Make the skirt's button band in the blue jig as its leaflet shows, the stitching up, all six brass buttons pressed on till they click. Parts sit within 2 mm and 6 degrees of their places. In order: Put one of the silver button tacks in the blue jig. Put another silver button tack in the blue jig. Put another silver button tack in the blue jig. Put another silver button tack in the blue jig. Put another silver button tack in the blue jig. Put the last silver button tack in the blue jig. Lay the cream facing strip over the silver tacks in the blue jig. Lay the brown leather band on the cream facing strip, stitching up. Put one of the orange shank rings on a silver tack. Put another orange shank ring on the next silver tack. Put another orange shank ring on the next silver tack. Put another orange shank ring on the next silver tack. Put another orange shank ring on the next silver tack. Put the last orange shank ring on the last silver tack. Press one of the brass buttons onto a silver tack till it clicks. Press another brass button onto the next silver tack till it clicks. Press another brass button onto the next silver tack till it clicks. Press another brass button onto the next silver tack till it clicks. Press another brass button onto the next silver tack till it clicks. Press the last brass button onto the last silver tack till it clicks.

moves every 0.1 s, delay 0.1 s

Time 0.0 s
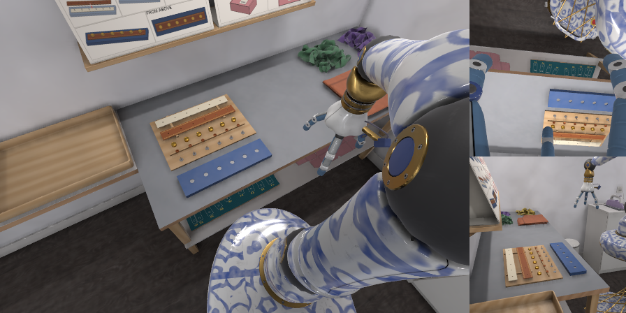C557 R563620335500600500400500492142t500418647i571541647m429541647e536529263 E495557

hold
E494490
E480469
E465445
E459435
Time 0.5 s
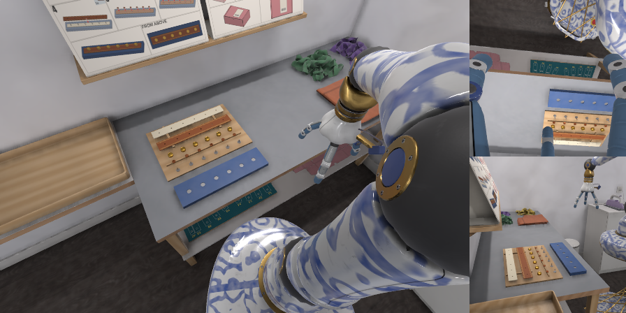C554 R558621336500600500401500488142t500418647i571541647m429541647e534530264 E493554

E467448
hold
hold
hold
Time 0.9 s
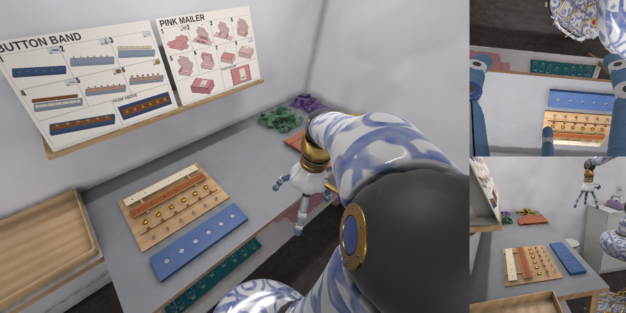C542 R544625341500600501403500475142t500418647i571541647m429541647e530534266 E486542

hold
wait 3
B502500505
B505499518
B509498534
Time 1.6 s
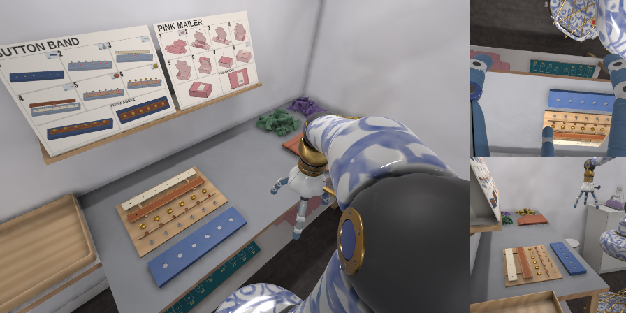C541 R543625341500600501403500475142t500418647i571541647m429541647e529534266 E485541

B513497548
B517497559
B519497569
B520497571
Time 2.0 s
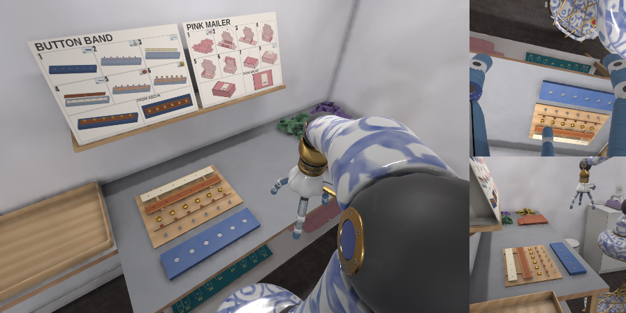C541 R543625341500600501403500475142t500418647i571541647m429541647e529534266 E485541

B520496571
B519496566
B516497558
B512498544
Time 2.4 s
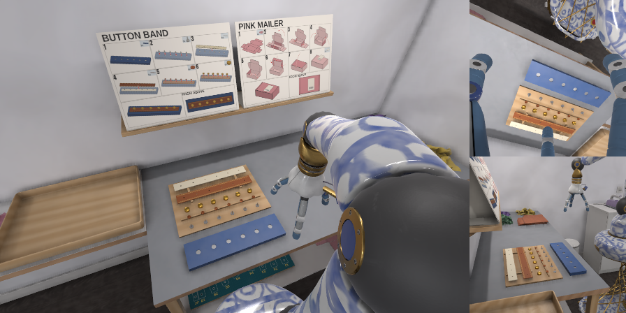C541 R543625341500600500403500475142t500418647i571541647m429541647e529534266 E485541

B508499529
B504499514
hold
hold
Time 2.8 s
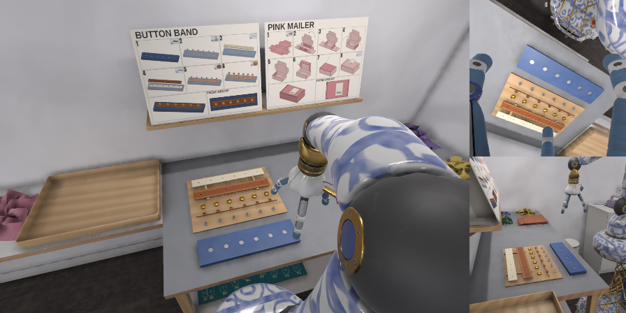C541 R544625341500600500403500475142t500418647i571541647m429541647e530534265 E485541

hold
hold
R498506504500504500500t500505500i495497500m505497500
R496514509500509500500t500511500i491495500m509495500
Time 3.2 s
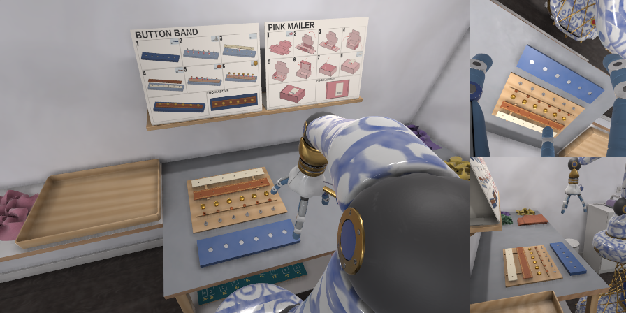C541 R544625341500600500403500475142t500418647i571541647m429541647e529534266 E485541

R494524516500513500500t500512500i490494500m510494500
R492531520500516500500t500510500i491495500m509495500
R490536523500517500500t500507500i491495500m509495500
R490537524500517500500t500505500i491495500m509495500
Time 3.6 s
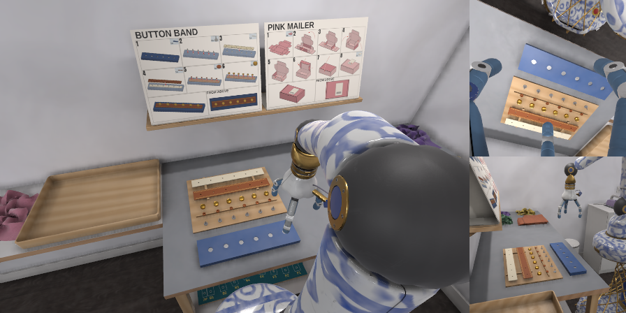C541 R541634347500600500400500492123t500431647i560535647m440535647e530535275 E485541

R490537524501517500500t500505500i491495500m509495500
R490535522501516500500t500506500i491495500m509495500
R492527518501514500500t500507500i491494500m509494500
R495519513501512500500t500508500i491494500m509494500
